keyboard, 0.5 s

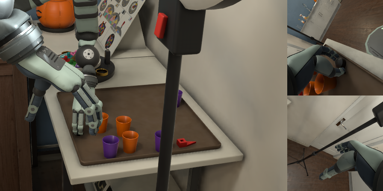R -99 351 619, 0 100 0, 100 0 -9, 81, tips 13 -10 103, 18 89 104, 3 90 105, -11 90 102. L -139 682 1160, 0 100 0, -1 0 100, 34, tips 13 -16 104, 20 -62 105, 5 -62 105, -8 -34 56. Base. Camera 707, 3 44 90, 100 -6 0

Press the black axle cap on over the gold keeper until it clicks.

L> f3 s1 x22 thumb 0 -1 0 index 0 6 0 middle 0 7 0
